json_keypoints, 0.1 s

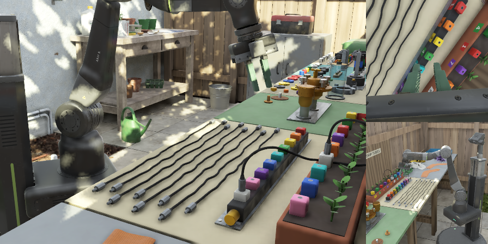R 462 -423 201, 24 -18 -95, 94 -22 27, 24. Base. Camera -136 -1300 405, 38 88 -28, 92 -39 1
{"arm": {"points": [433.2, -400.7, 315.8, 441.1, -418.0, 195.3, 481.9, -427.6, 207.3]}, "base": [0.0, 0.0, 0.000]}

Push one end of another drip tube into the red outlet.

{"arm": {"points": [460.1, -370.8, 299.9, 474.4, -364.7, 178.9, 512.9, -381.3, 190.5]}, "base": [0.0, 0.1, 0.000]}
